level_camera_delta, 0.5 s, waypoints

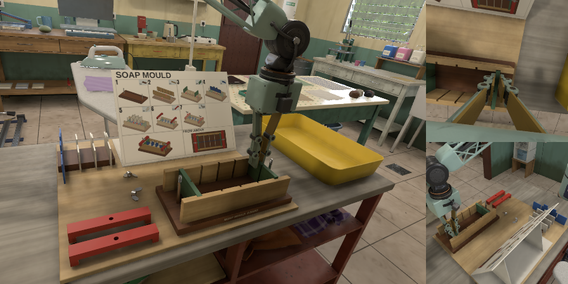R 182 378 680, 0 100 0, 88 0 47, 11. Camera 484, 6 45 89, 99 -13 0

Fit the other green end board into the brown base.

R500507500500500500489
